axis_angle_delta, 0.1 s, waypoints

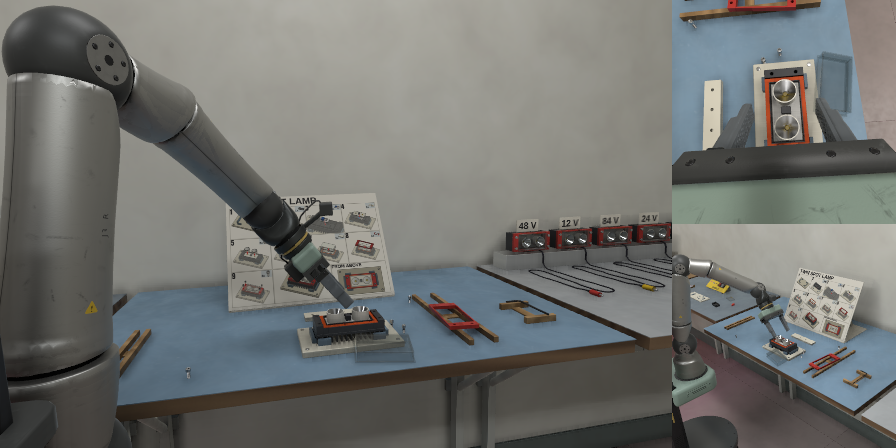R 373 -329 94, 1 -63 -77, -100 -1 0, 71. Base. Camera -323 -203 318, 98 -17 -13, -17 -98 -3

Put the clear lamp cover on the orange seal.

position: 0.0 0.8 0.9; rotation: 0.71 0.71 -0.01 1.0; gripper: 7.0
base: 0.0 0.0 0.0
